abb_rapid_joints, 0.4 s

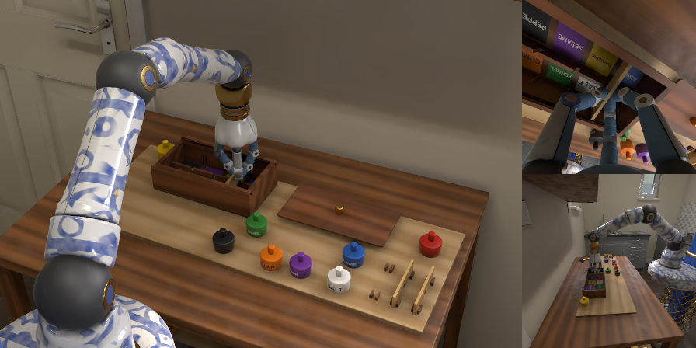R joints -16 51 -22 71 20 61 84, 637 38 72, 0 1 -100, -3 -100 -1, 0, tips 0 -10 146, 5 5 145, -5 5 145. Torso joints 503. Base. Camera -532 -594 1050, 72 36 -60, 43 -90 -2
MoveAbsJ [-16.2,51.3,-22.4,70.9,20.1,61.4,83.5], vmax, fine, tool0;
g_MoveTo 0.0;
Set_thumb [0.0,-10.0,145.9];
Set_index [5.0,4.8,144.6];
Set_middle [-5.0,4.8,145.2];
Set_torso [502.5];
Set_base [0.0,0.0,0.0];

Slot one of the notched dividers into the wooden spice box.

MoveAbsJ [-16.0,52.0,-22.2,70.8,20.3,60.7,83.3], vmax, fine, tool0;
g_MoveTo 22.7;
Set_thumb [0.0,13.4,130.5];
Set_index [-18.8,-11.1,123.7];
Set_middle [19.8,-11.3,122.6];
Set_base [0.1,-0.1,0.0];
